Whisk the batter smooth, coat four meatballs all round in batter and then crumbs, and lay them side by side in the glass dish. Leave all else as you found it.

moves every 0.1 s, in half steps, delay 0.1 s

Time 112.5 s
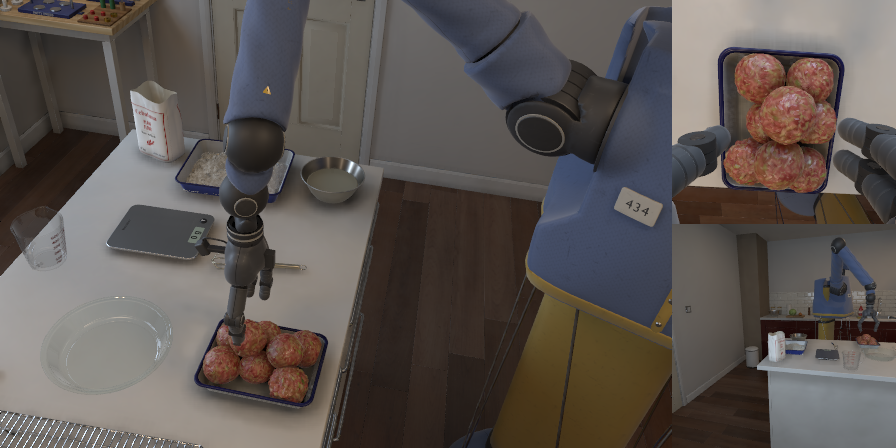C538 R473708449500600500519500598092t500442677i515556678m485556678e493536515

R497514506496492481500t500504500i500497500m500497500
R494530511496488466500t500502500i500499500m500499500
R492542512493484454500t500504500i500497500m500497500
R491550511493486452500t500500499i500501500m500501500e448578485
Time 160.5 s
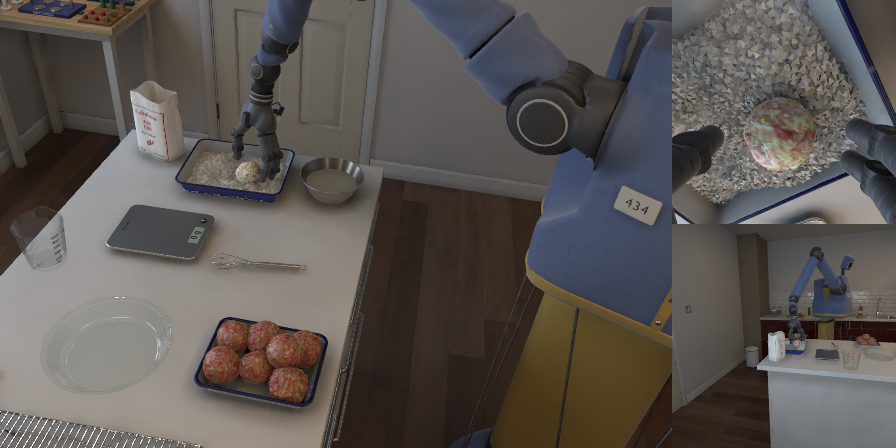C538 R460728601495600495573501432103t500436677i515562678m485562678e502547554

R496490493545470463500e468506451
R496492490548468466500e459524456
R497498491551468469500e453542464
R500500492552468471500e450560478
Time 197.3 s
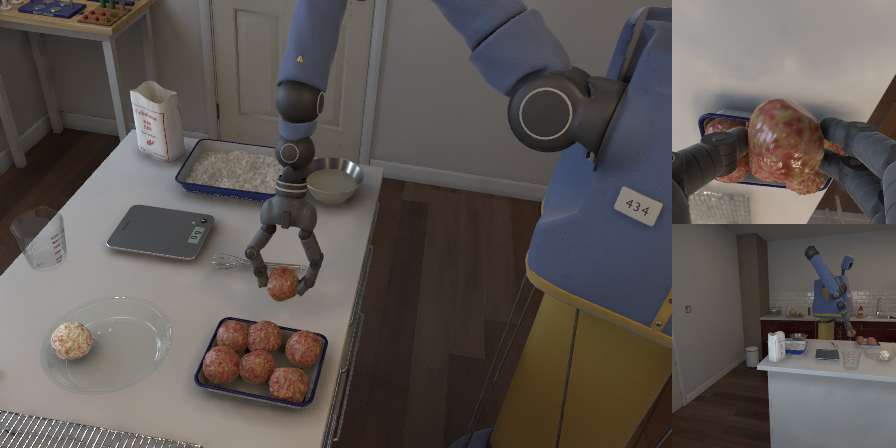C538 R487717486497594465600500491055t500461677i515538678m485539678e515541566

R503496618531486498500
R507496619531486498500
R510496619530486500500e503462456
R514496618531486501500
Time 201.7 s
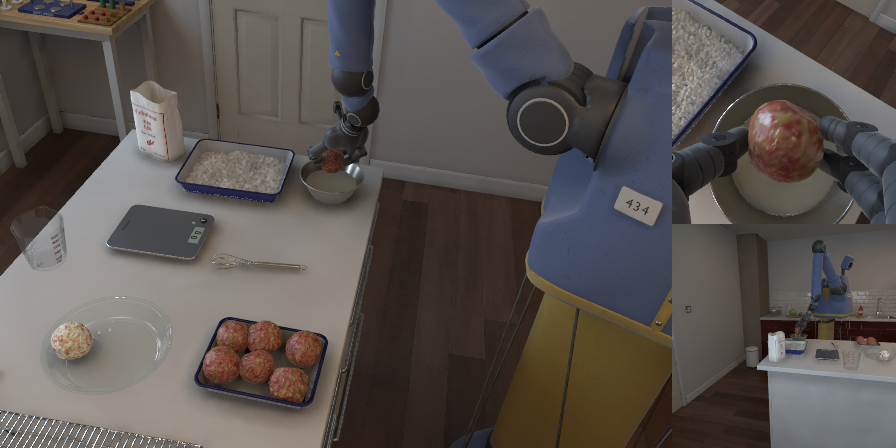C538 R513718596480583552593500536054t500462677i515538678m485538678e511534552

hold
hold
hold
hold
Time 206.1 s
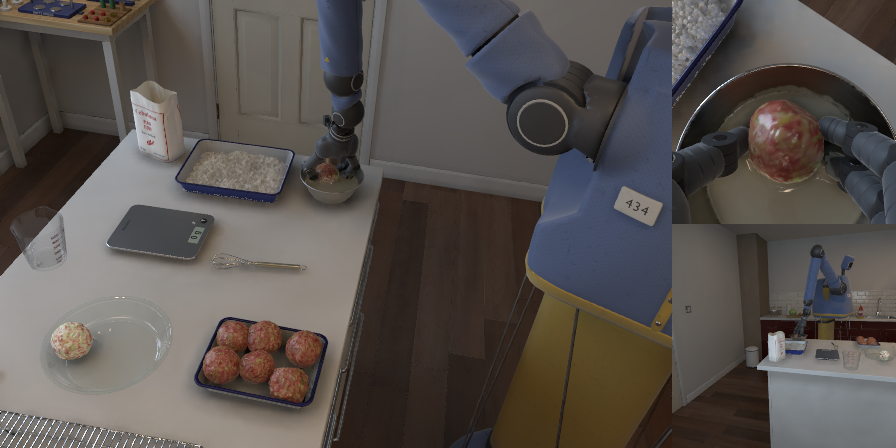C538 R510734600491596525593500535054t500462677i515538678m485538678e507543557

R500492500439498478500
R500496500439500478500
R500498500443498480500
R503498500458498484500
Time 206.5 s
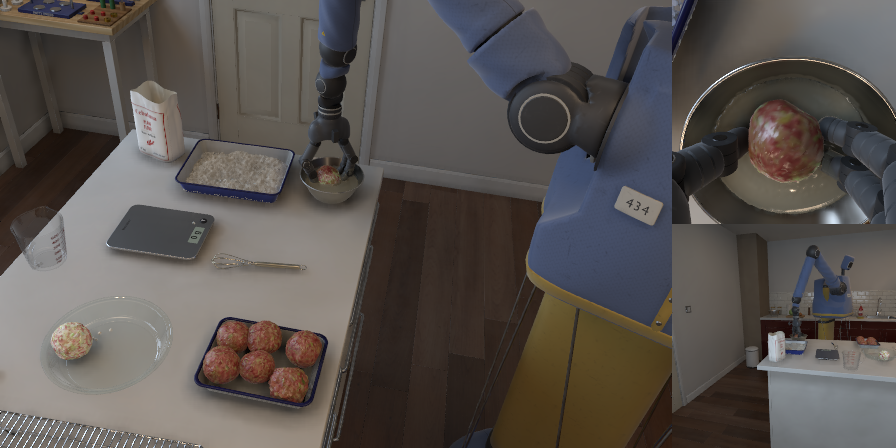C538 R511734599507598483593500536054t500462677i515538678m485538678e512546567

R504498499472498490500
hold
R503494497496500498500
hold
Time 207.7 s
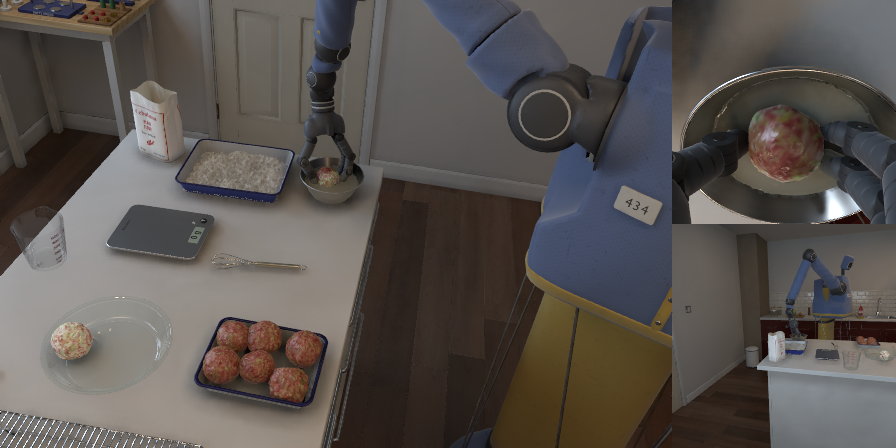C538 R510735599511595471593500536054t500462677i515538678m485538679e512551572

hold
hold
R504494496
R506494495t500500499i500501500m500499500
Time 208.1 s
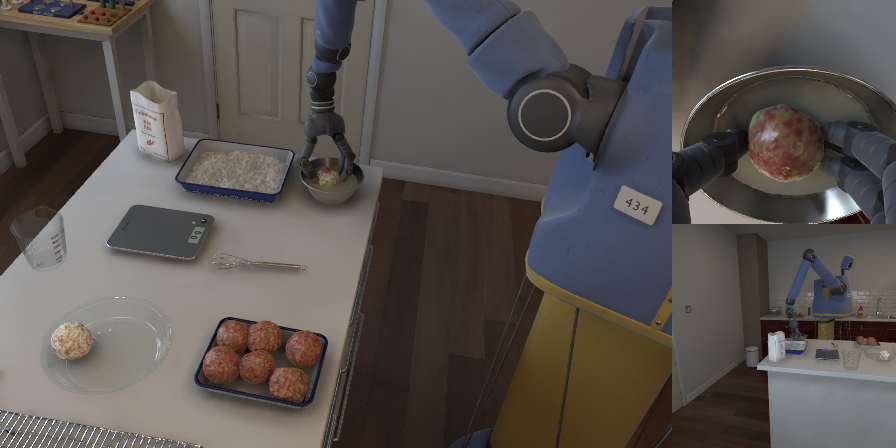C538 R511734598511595471593500536054t500462677i515538678m485538679e512550571

Rt500494500i500506500m500505500
Rt500490500i500508500m500508500
R501496499t500491500i500508500m500508499
R501496499t500494500i500505500m500505499
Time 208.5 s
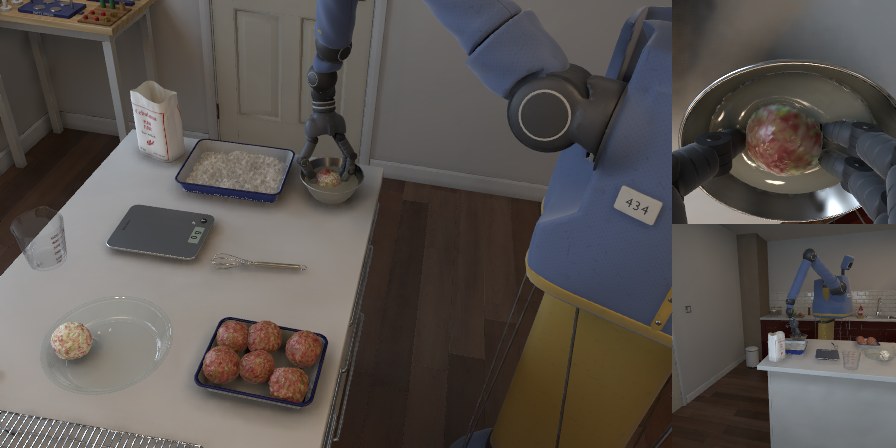C538 R511734598511595471593500536069t500454677i515545678m485545678e512550571

R501496499t500498500i500502500
R500494497501500501500
R502486496508500503500
R502478496520500506500
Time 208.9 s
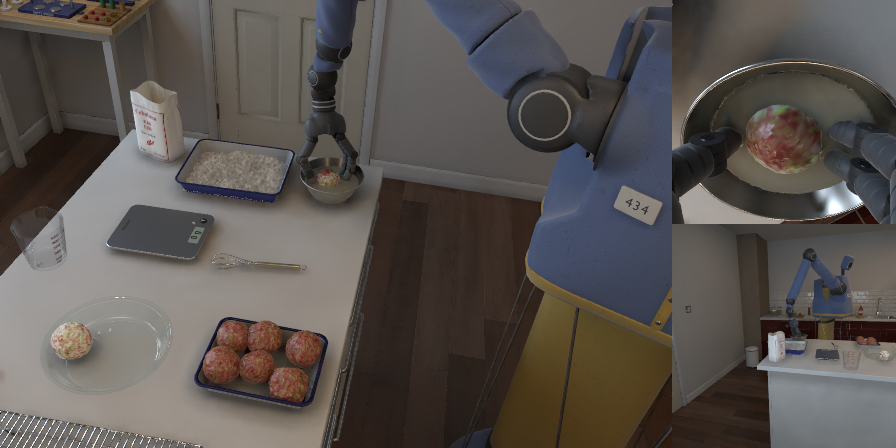C538 R511733598510596473593500536072t500452676i515547678m485547678e512548570

R504480493538502514500
R505484490552500520500
R505490490559500522500
R505496490559500522500
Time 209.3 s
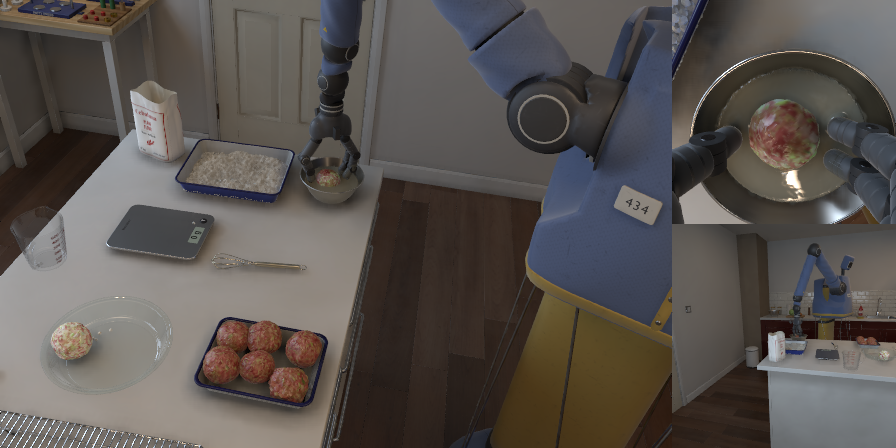C538 R511730598498600506593500536072t500452677i515547678m485547678e511539558

R503502492559500522500
R504512493552500520500
R504522496543500517500
R504526496531500512500
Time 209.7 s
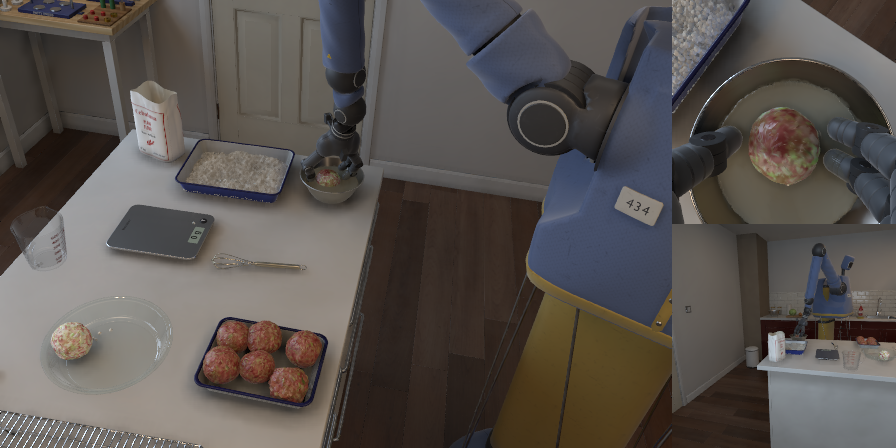C538 R511732597484589542593500536072t500452677i515547678m485547678e501546552

R504524496518500508500
R504514496510500505500
R501506499
Rt500496501
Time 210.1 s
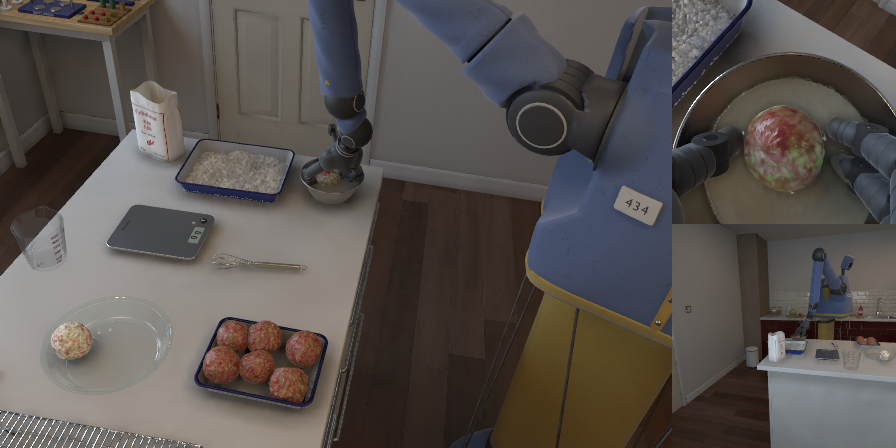C538 R511735597480585549593501536070t500455676i515547678m485547678e497553553

hold
Rt500495501
Rt500494501
hold
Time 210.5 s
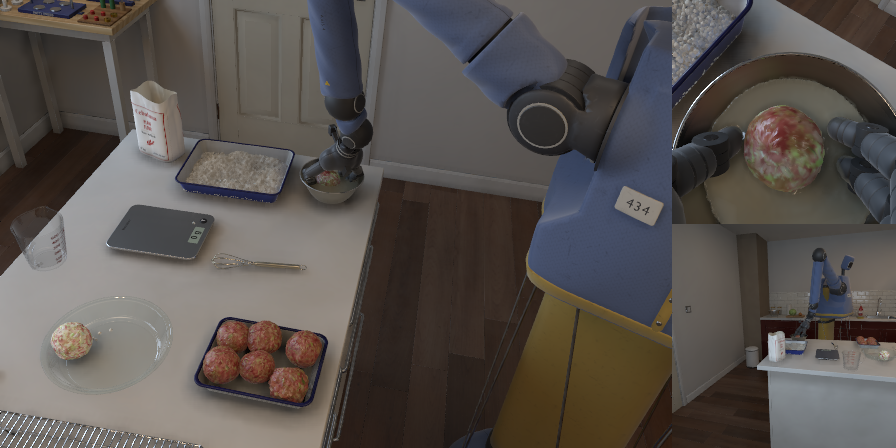C538 R511735597480585549593501537070t500454677i515547678m485547678e497553553

Rt500493500
R501502499t500506500i500493500m500493500
R502502496t500511500i500488500m500488501
R500500494t500512500i500488500m500488500
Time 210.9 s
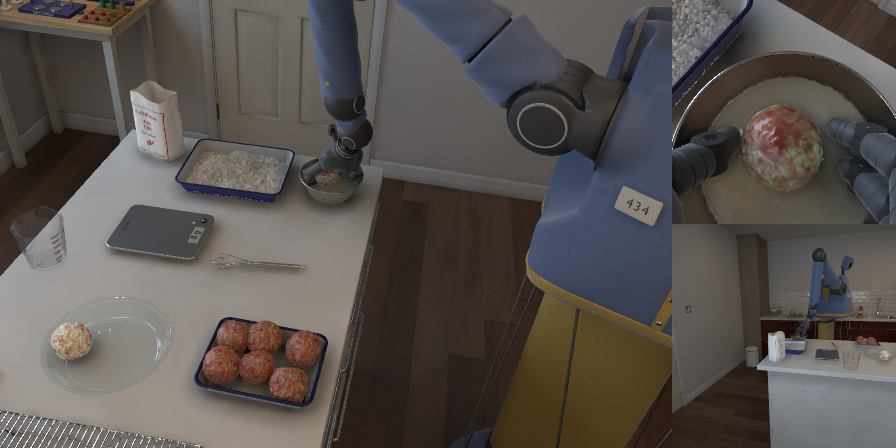C538 R511736597480585549593501536063t500457677i515542678m485543678e496553553

Rt500511500i500489500m500488500
R501498499t500504499i500497499m500497499
Rt500506498i500496499m500495499
R503498500t500507498i500496499
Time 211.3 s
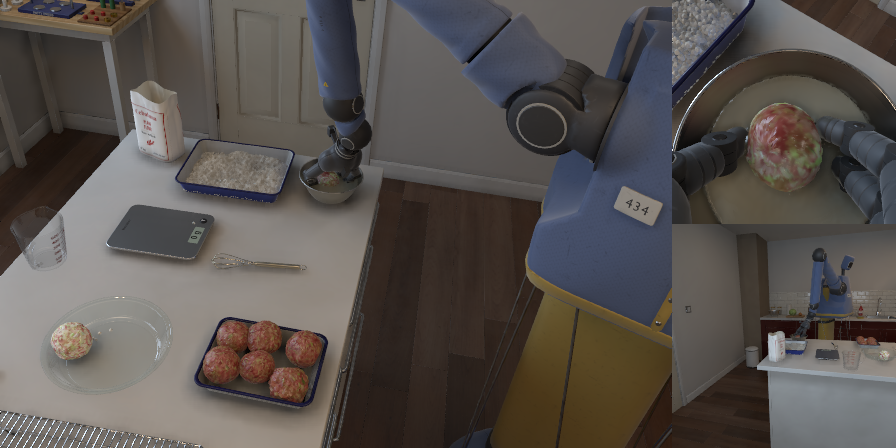C538 R511736596480585549593500536055t500461677i515537678m485539678e496553552

R501492499496500498500
R501488499487500495500t500506499
R504482499478500491500
R506482500465500486500
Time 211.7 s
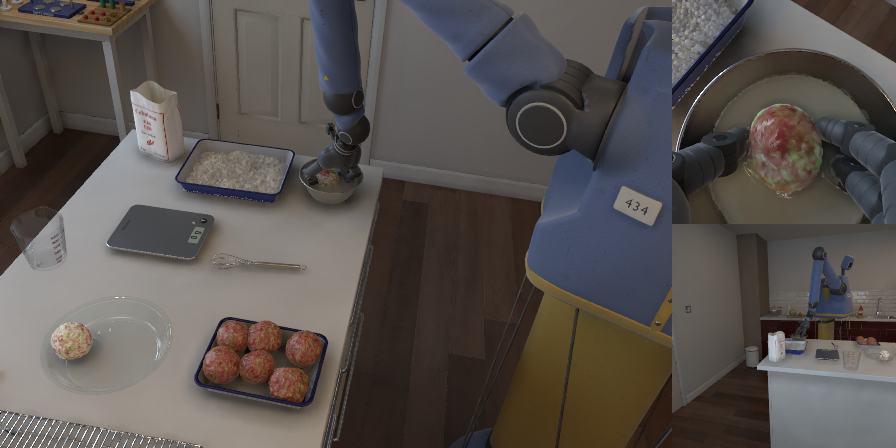C538 R511734596484589542593500536053t500462677i515536678m485539678e500548552

R504486499451500483500e550456527
R501490499443500480500e547474538
R503492500441500478500
R503494500440500477500
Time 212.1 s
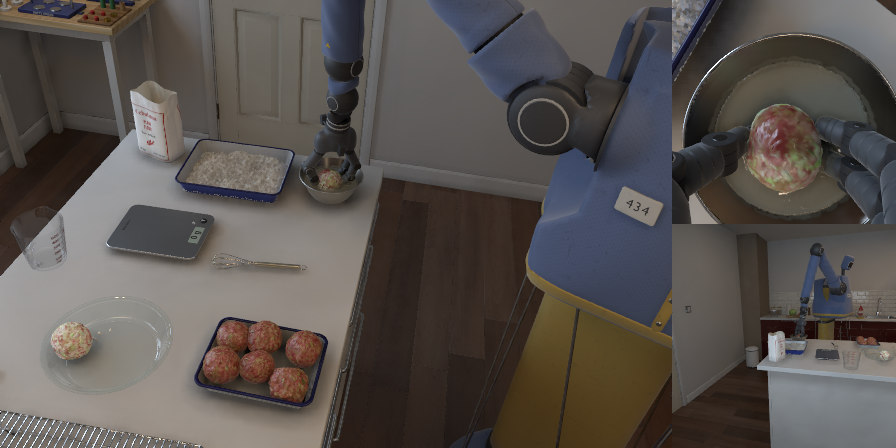C538 R512733594498600506593500536052t500462677i515536678m485538678e509541558

R503498497437498476500
R503500497434498476500
R504502496437500476500e496594578
R506502497441500478500e476616566
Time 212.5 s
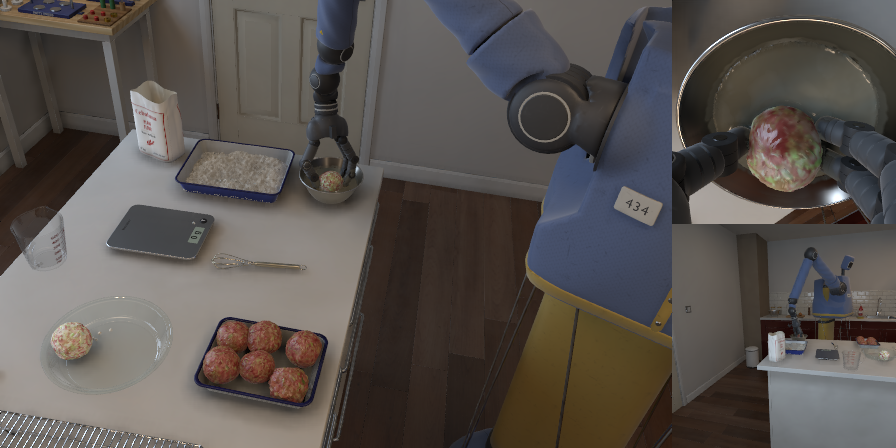C538 R512733593514591462593500536052t500462677i515536678m485538678e511552572

R507502496453500481500e474616554
R506504495462500486500e485602549
R504504493468500489500e498596551
R506504495472500490500e507588551
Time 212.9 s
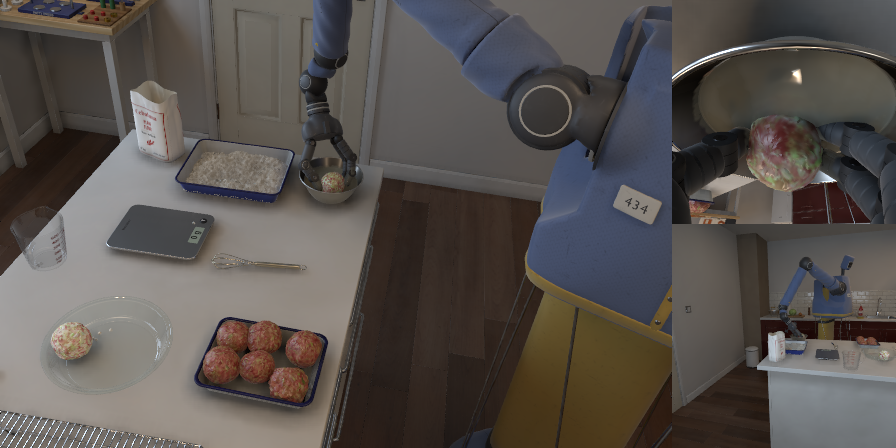C538 R513734592524574437593500536052t500462677i515536678m485538678e508572581

R504508496479500492500e517572550
R502504496487500495500e518546537
R502492496496500498500
R501476499506500503500
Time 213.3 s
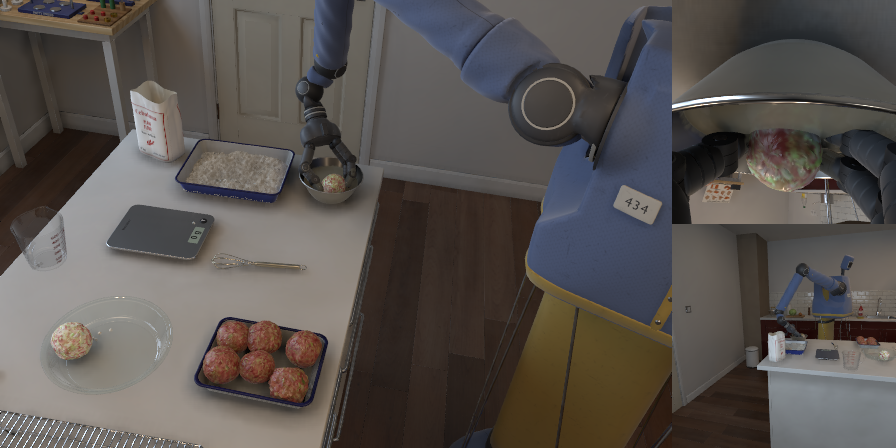C538 R513734591527566430593500536052t500462677i515536678m485538678e510579586

R500468500514500506500e499454479
R501464499517500506500e502442473
R500464500520500506500e505436470
R500460503526500511500e510418461
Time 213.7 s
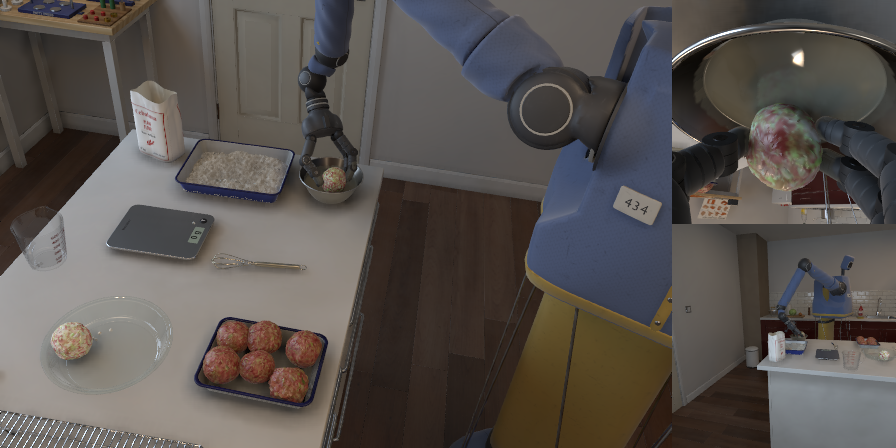C538 R513728592524575438593500536052t500463677i515536678m485538678e510565580

R500450506535500514500e522392447
R501444504541500514500e529388443
R503452503536500513500e520414446
R501466501525500509500
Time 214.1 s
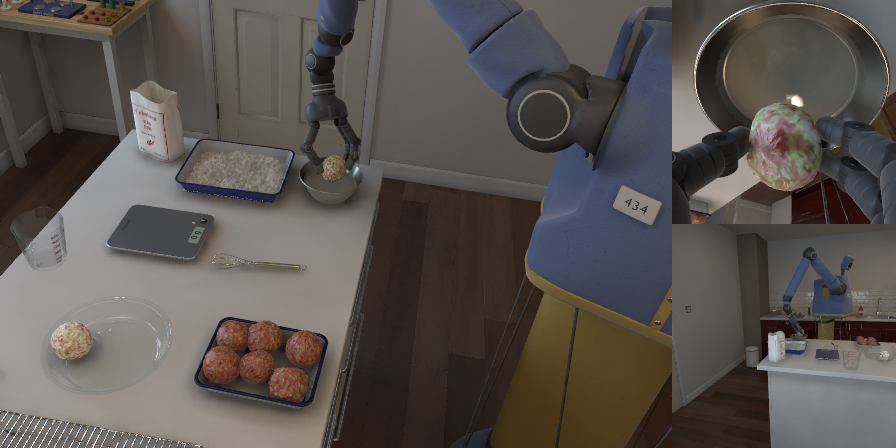C538 R513719594515590460593500536052t500463677i515536678m485538678e515542568

R500484500513500505500
hold
hold
hold
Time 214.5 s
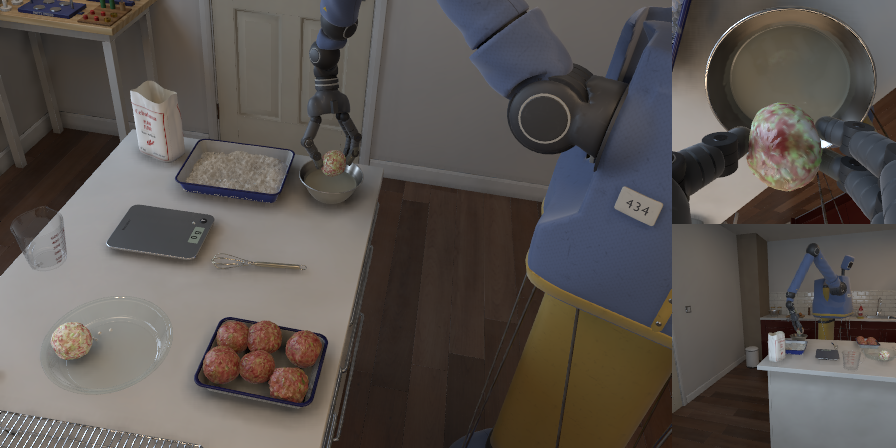C538 R513717594513593465593500536052t500463677i515536678m485538678e515539564

hold
hold
R504494499
R504494499
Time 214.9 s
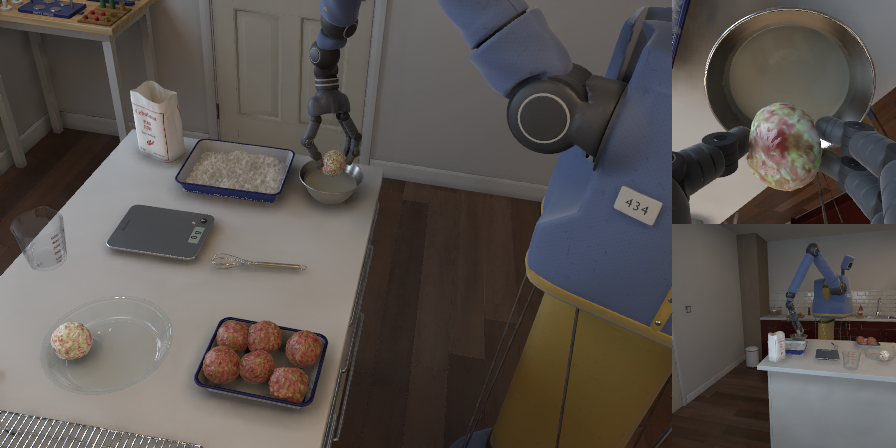C538 R513717594513593465593500536052t500463677i515536678m485538678e515539564

hold
hold
hold
hold
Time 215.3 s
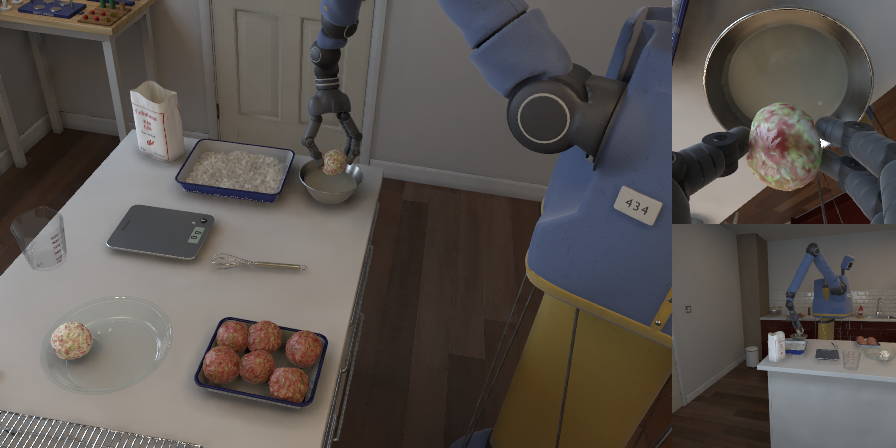C538 R513717594513593465593500536052t500463677i515536678m485538678e516538564

hold
hold
hold
hold
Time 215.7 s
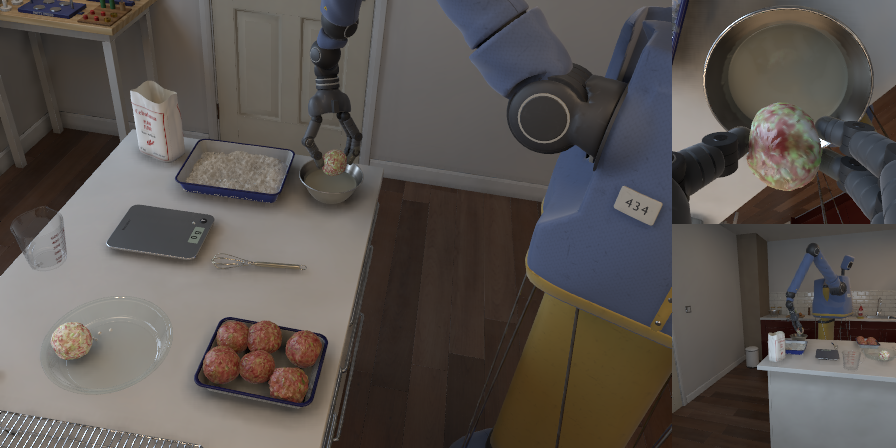C538 R513717594513593465593500536052t500463677i515536678m485538678e516538564

hold
hold
hold
hold
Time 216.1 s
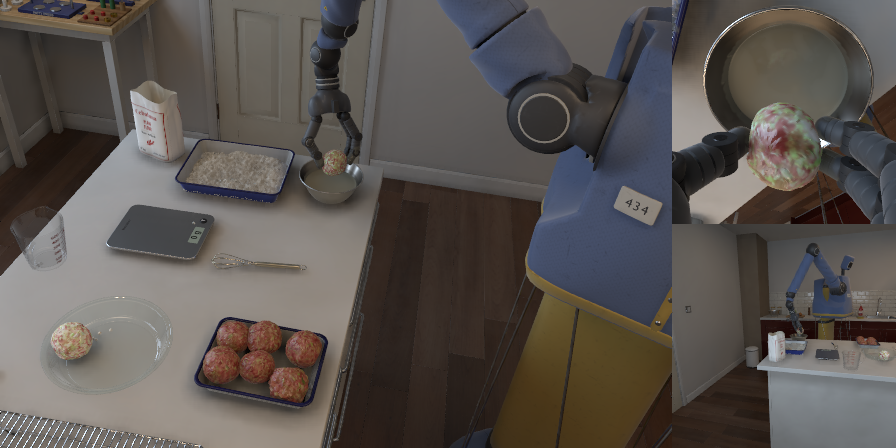C538 R513717594513593465593500536052t500463677i515536678m485538678e516539564

hold
hold
hold
hold
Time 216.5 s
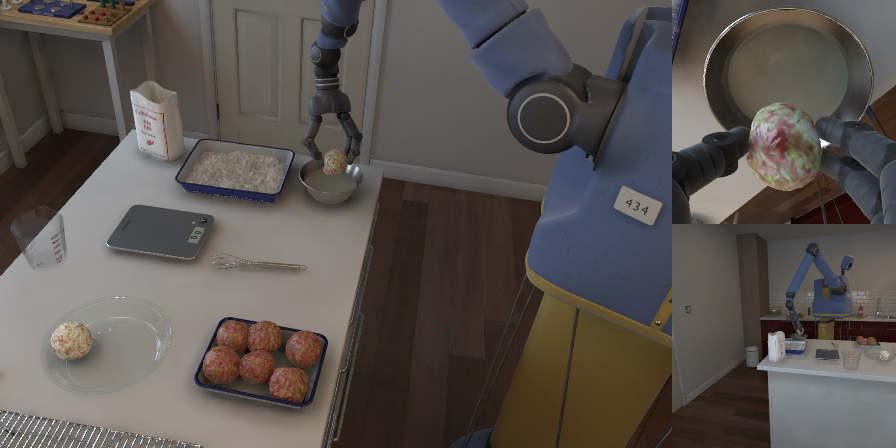C538 R513717594513593465593500536052t500463677i515536678m485538678e516539564

hold
hold
hold
hold
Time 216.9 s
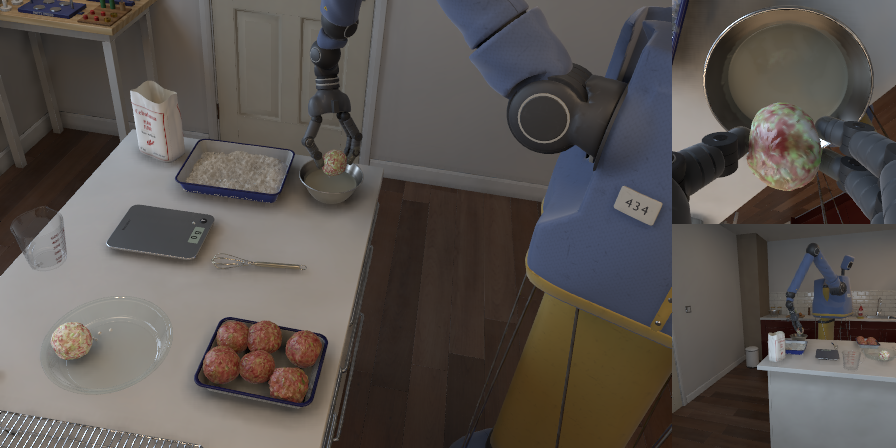C538 R513717594513593465593500536052t500463677i515536678m485538678e516539564

hold
hold
hold
hold
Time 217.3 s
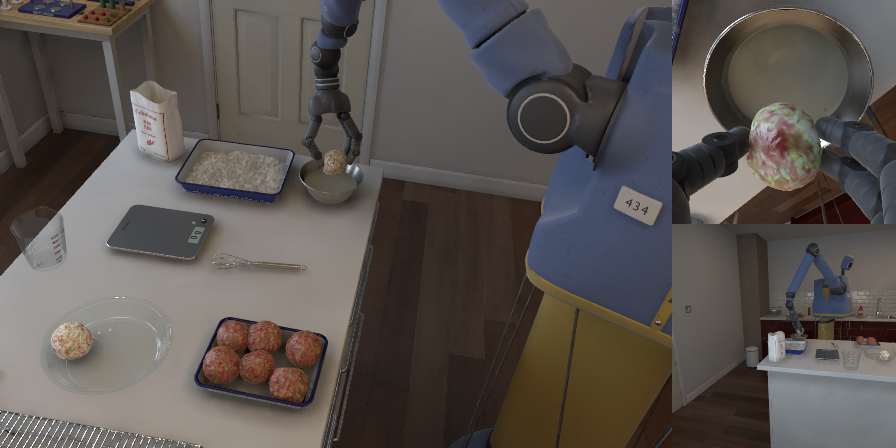C538 R513717594513593465593500536052t500463677i515536678m485538678e516539564

hold
hold
hold
hold
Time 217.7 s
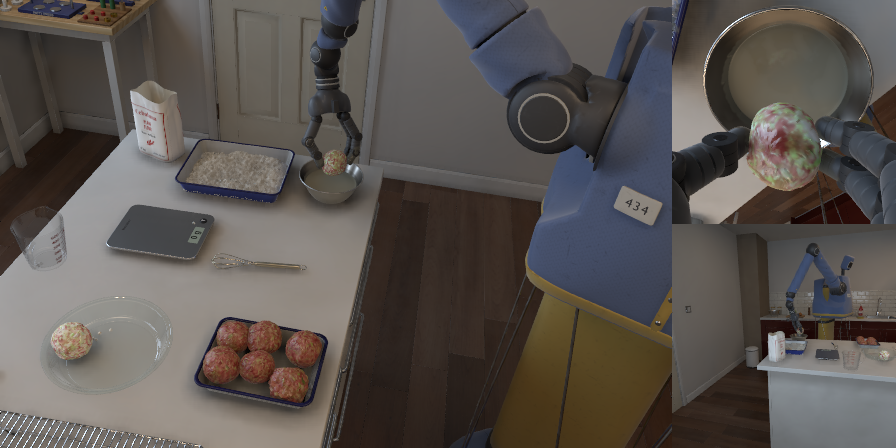C538 R513717594513593465593500536052t500463677i515536678m485538678e516539564

hold
hold
hold
hold
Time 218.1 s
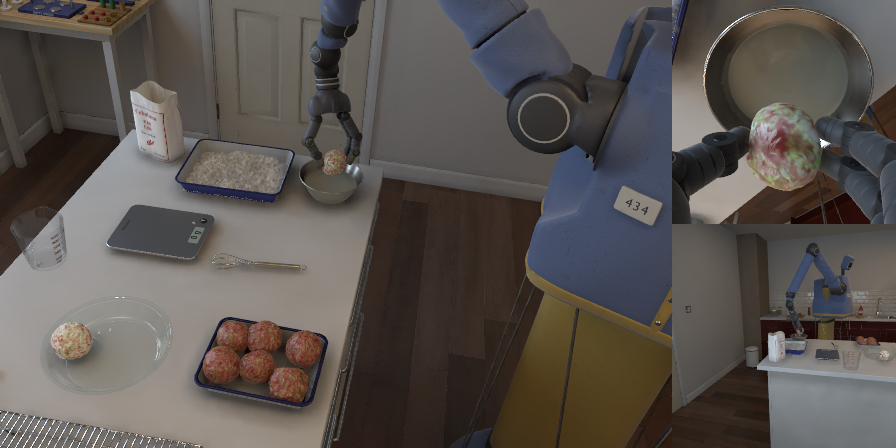C538 R513717594513593465593500536052t500463677i515536678m485538678e516539564

hold
hold
hold
hold
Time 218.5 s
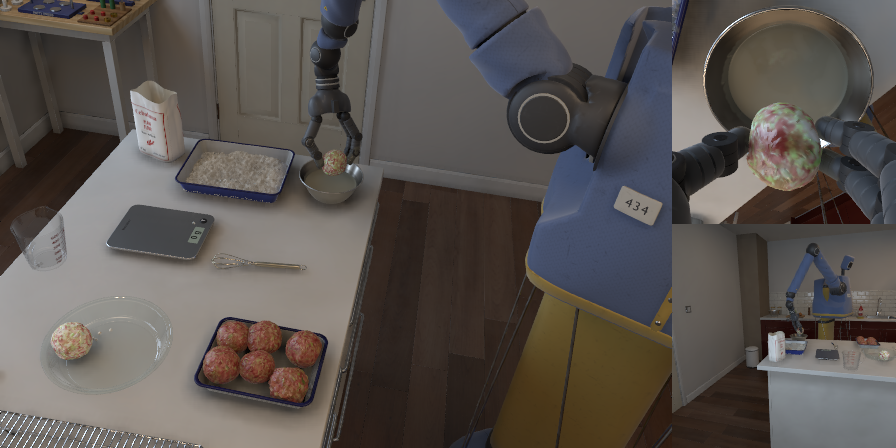C538 R513717594513593465593500536052t500463677i515536678m485538678e516539564

hold
hold
hold
hold
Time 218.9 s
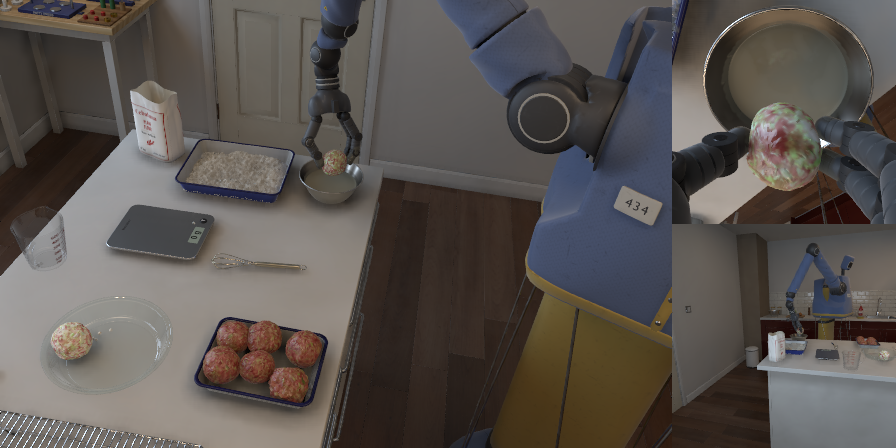C538 R513717594513593465593500536052t500463677i515536678m485538678e516539564

hold
hold
hold
hold
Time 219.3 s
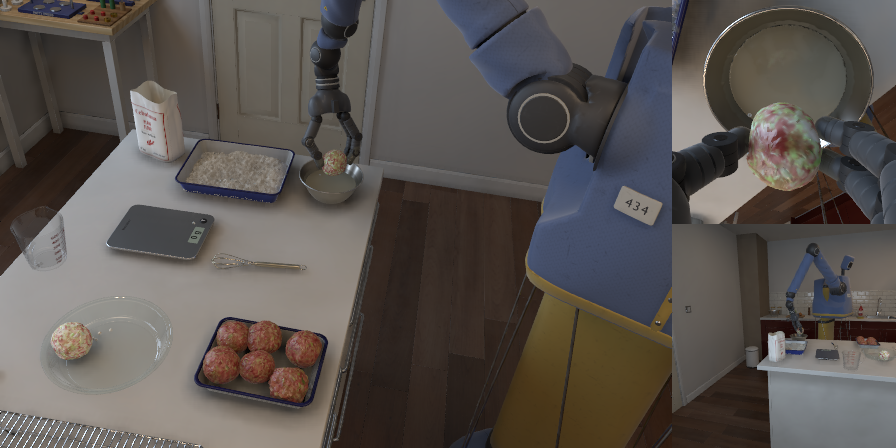C538 R513717594513593465593500536052t500463677i515536678m485538678e516539564

hold
hold
hold
hold
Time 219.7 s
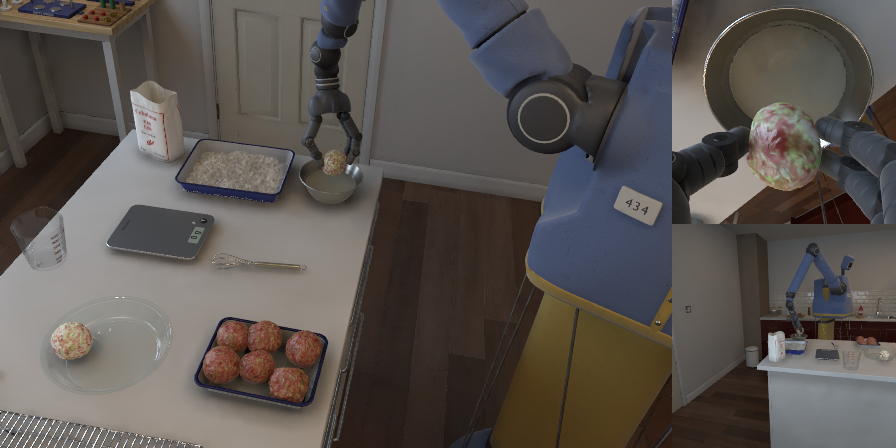C538 R513717594513593465593500536052t500463677i515536678m485538678e516539564

hold
hold
hold
hold
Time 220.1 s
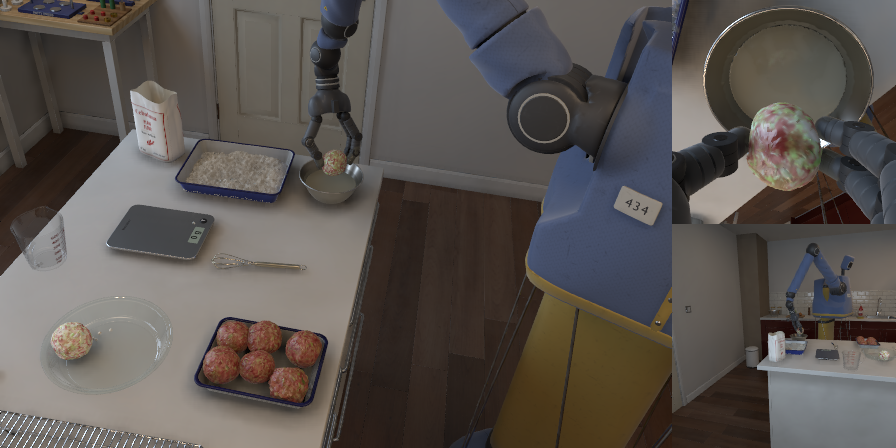C538 R513717594513593465593500536052t500463677i515536678m485538678e516539564

hold
hold
hold
hold
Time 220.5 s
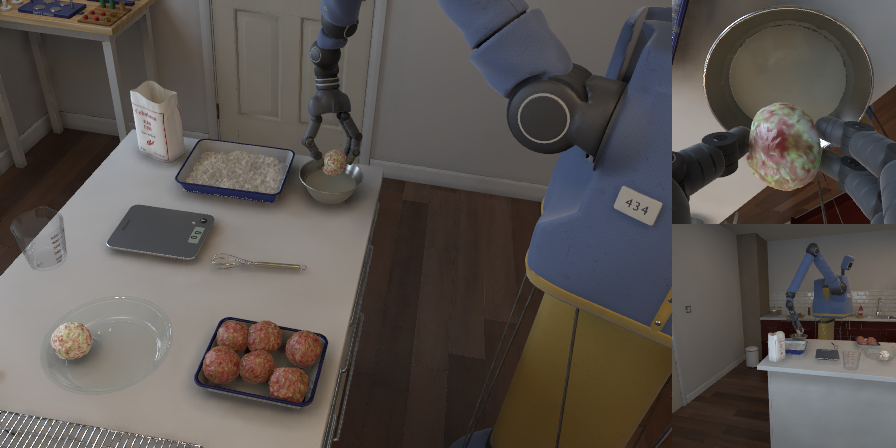C538 R513717594513593465593500536052t500463677i515536678m485538678e516539564

hold
hold
hold
R494494503500502500500
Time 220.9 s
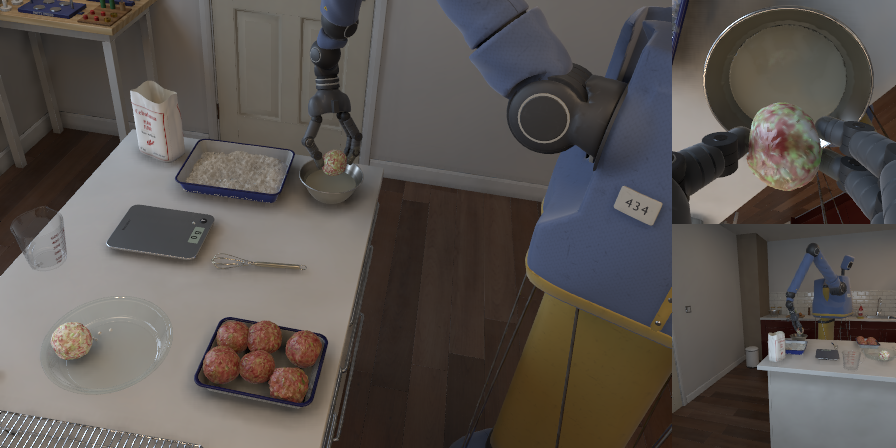C538 R513717594513593465593500536052t500463677i515536678m485538678e516539564

R481492506500506500500
R458492514501512499500
R437494520507518499500
R411498528518526499500
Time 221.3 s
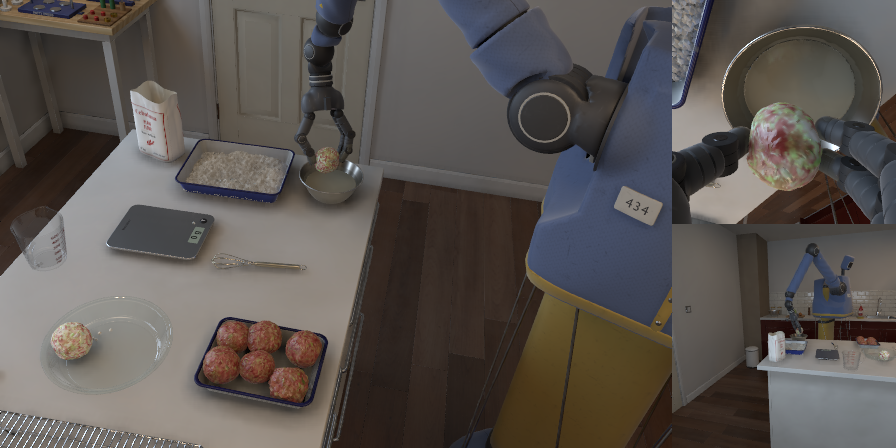C538 R505716597511593466596499528052t500463677i515536678m485538678e517539565

R391500533528530498500
R383502533541530497500
R382504528551530496500
R392504522554526493500e440516436
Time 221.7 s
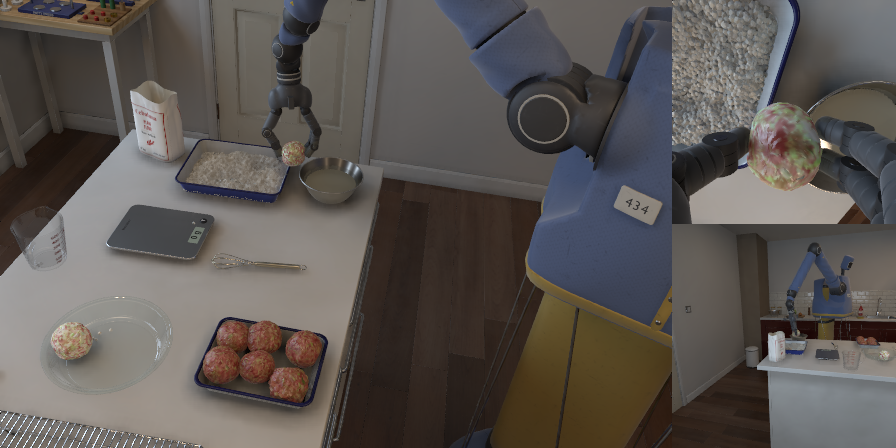C538 R481718605509599490600491505052t500463677i515535678m485538678e510538556

R406504519551522493500
R416504521550520492500
R423506520550518492500
R430508516548516493500
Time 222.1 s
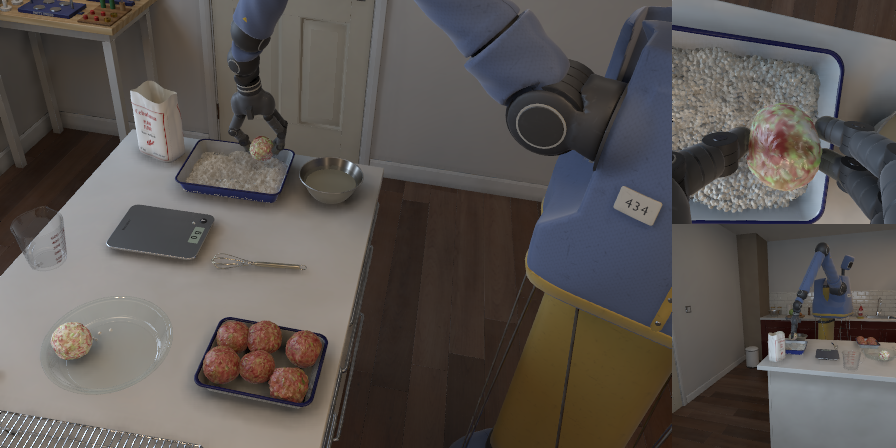C538 R461719611516596523598487485052t500463677i515535678m485538678e497544542

R437508515547514495500e438574465
R440508515548514493500e445586491
R441508516553514495500e446604504
R443508515554514496500e442626508
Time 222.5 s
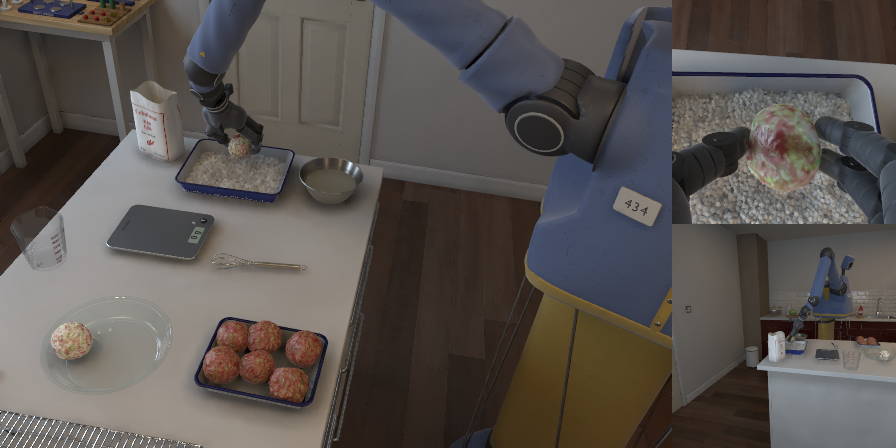C538 R447721615524582552595490471052t500463677i515535678m485538678e486559538

R449508512553514495500e447642519
R457506510548512496500e454648524
R473504509537508496500
R488500508526506495500
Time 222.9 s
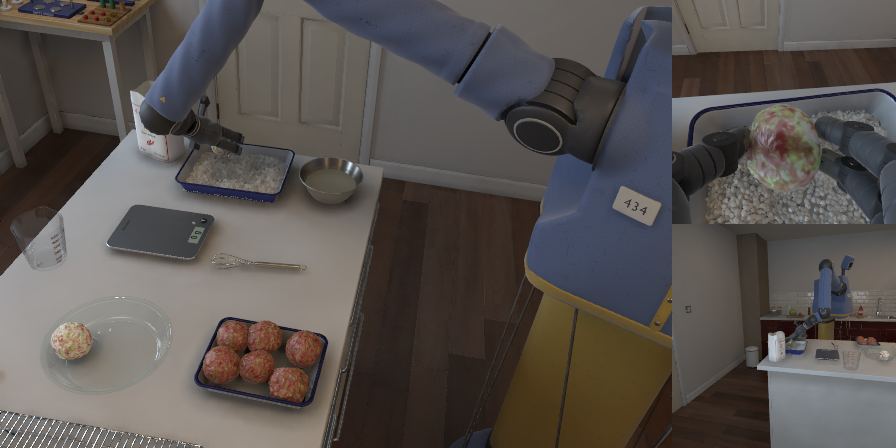C538 R437723617532561573592499461052t500463677i515535678m485538678e478583541

R498496504e481560491
hold
hold
hold
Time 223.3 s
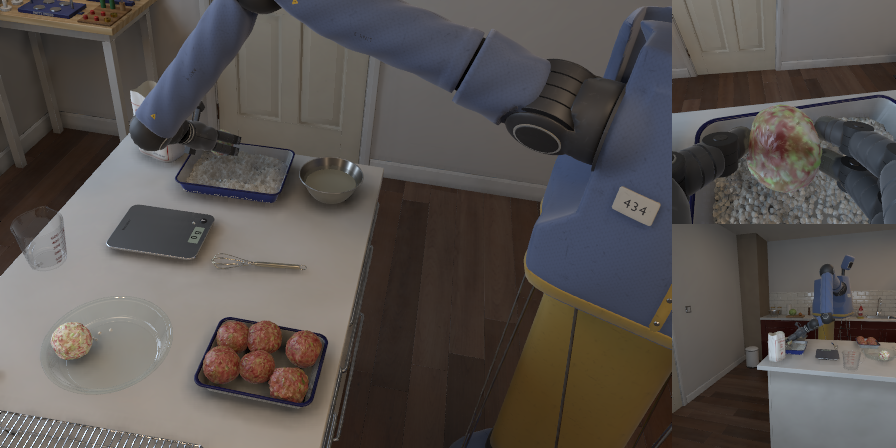C538 R436723618534556575591500459052t500463677i515535678m485538678e476587539

hold
hold
R503508500
R503520500
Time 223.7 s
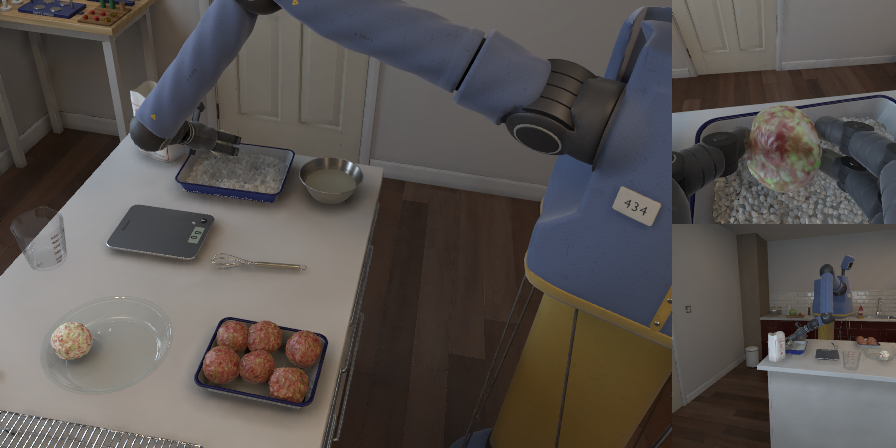C538 R436724618534556576591500459052t500463677i515535678m485538678e476588539

R504538499
R506548500
R507544499496500504500
R510528496487502507500
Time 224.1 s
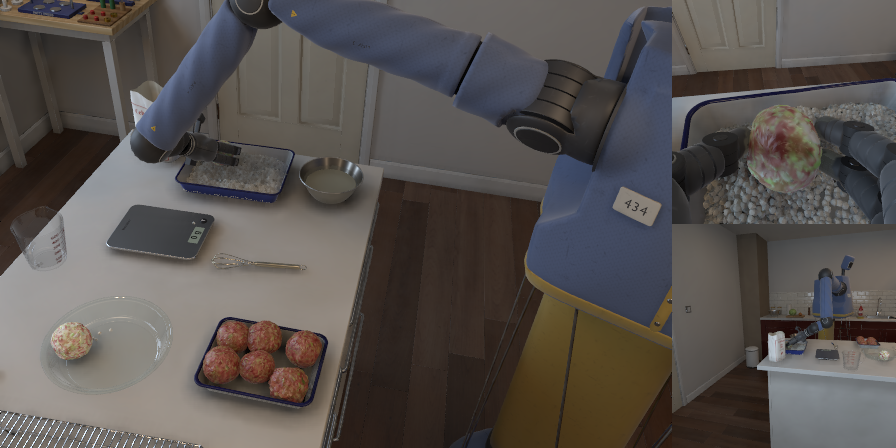C538 R436733618534557575591500459051t500463677i515535678m485538678e475597543

R513510493480502511500e508474509
R514496495476502512500e512454508
R516492493474502513500e516452515
R514494495473504512500
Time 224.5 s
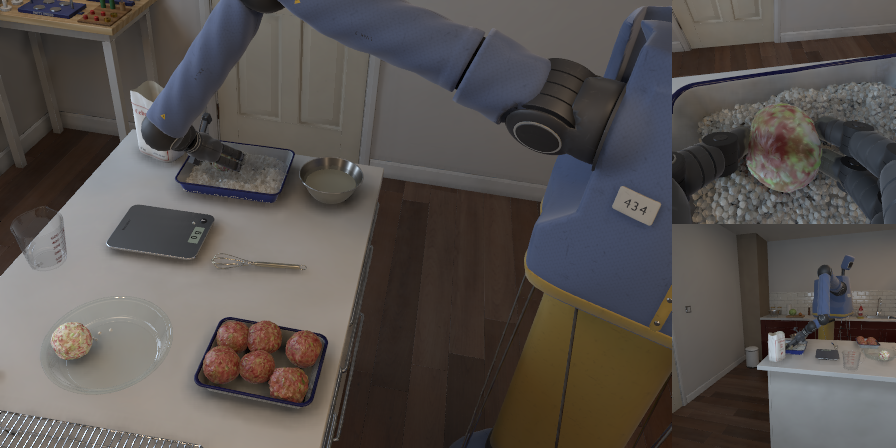C538 R438735616530570564590501457051t500463677i515535678m485538678e478585544

R514496498471504513500
R516494499471504513500
R518492499473504515500
R520492498471506516500
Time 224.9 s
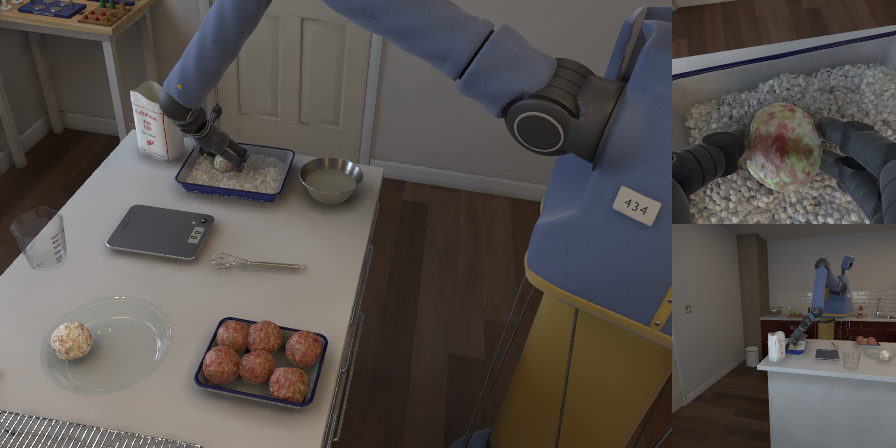C538 R441735616524584548589500455051t500463677i515535678m485538678e485572549

R518492499468506516500
R518492502467504517500
R520492504467504517500
R521494505465506519500
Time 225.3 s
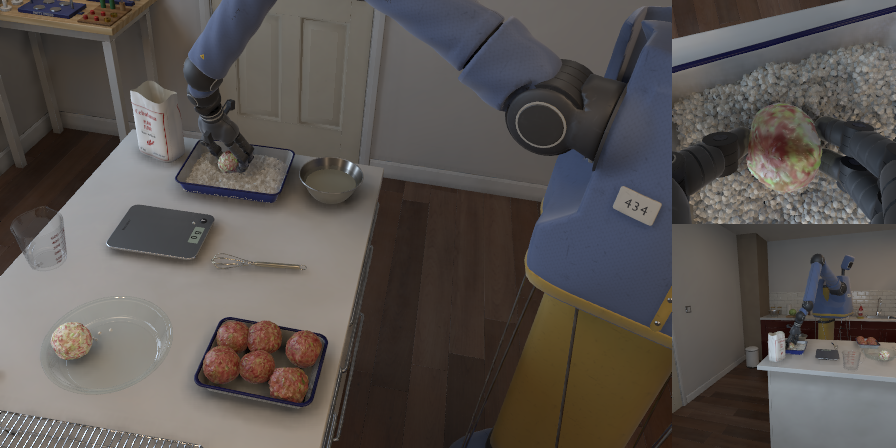C538 R444735615515595527587500451051t500463677i515535678m485538678e495563559

R521494505467506520500
R521494508470504520500
R522494506468504519500
R521494508468506519500
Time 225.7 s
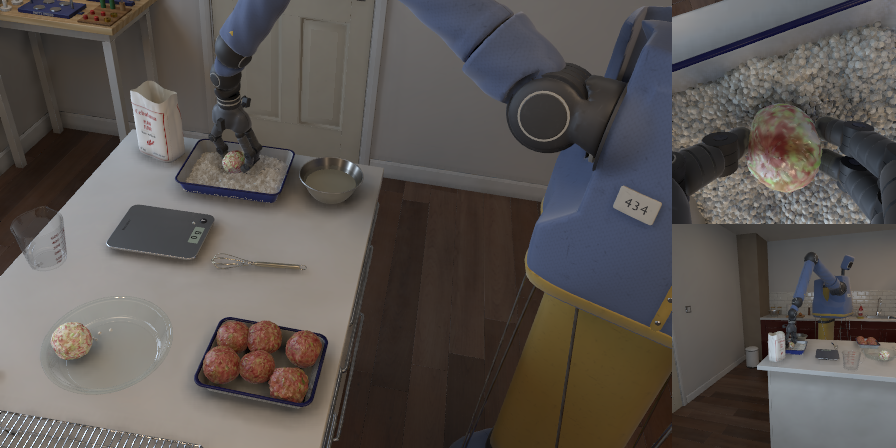C538 R448735616502600503585500448051t500463677i515535678m485538678e507558572

R517496509471506519500
R517498509472504517500
R518496508472504517500
R518496508474504519500
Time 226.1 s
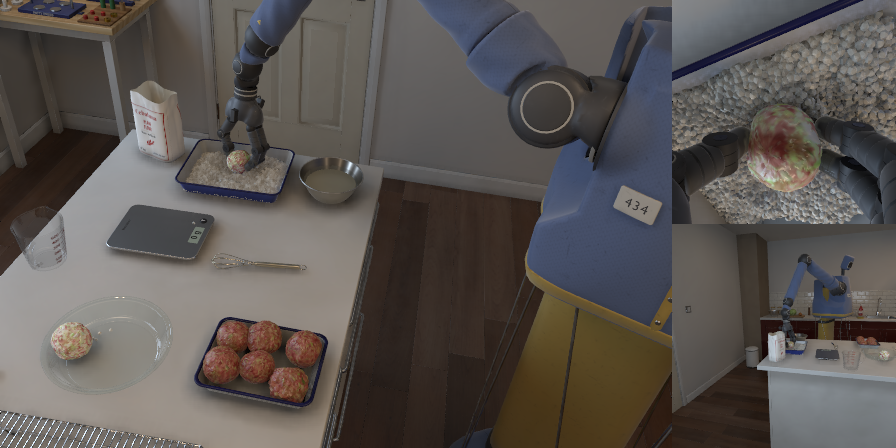C538 R451735617489598483583500444051t500463677i515535678m485538678e519560585

R517496509474504519500
R515498510475504518500
R515498510477504516500
R517498509477504516500
